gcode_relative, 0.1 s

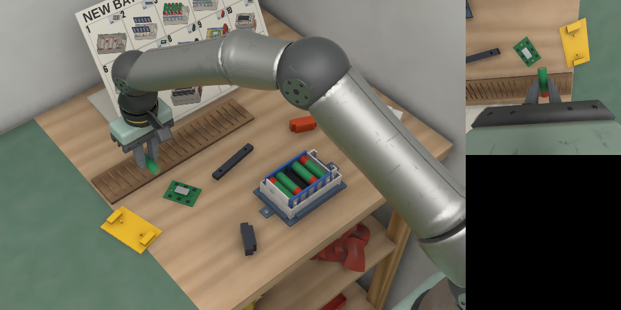R 657 183 92, 0 0 -100, -1 100 0, 17. Base. Camera -104 582 1065, 51 -41 -75, -63 -78 0

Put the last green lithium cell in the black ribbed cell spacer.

G91 G1 X-15.7 Y-17.8 Z0.1 A0.0 B0.0 C0.0 S13.1
